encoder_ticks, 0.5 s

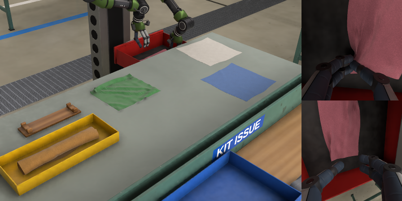R joints -75 -16 90 18 -80 72, 163 23 791, 37 -1 -93, 93 -1 37, 31, tips 0 -25 146, 12 23 146, -12 23 147. L joints 2 -8 62 -1 -93 -1, 242 228 689, -1 0 -100, -100 -2 1, 0, tips 0 4 145, 12 -5 147, -12 -3 146. Torso joints 782. Base. Camera 1650 -1385 1724, -59 59 -54, 70 72 2
1193,1867,3075,2252,1141,2863,31,0,-25,146,12,23,146,-12,23,147,2073,1952,2749,2042,984,2037,0,0,4,145,12,-5,147,-12,-3,146,782,0,0,2048

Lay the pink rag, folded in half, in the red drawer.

1193,1867,3075,2252,1141,2863,31,0,-25,146,12,23,146,-12,23,146,2100,1888,2859,2023,943,2016,0,0,-27,123,12,22,131,-12,22,132,782,0,0,2048
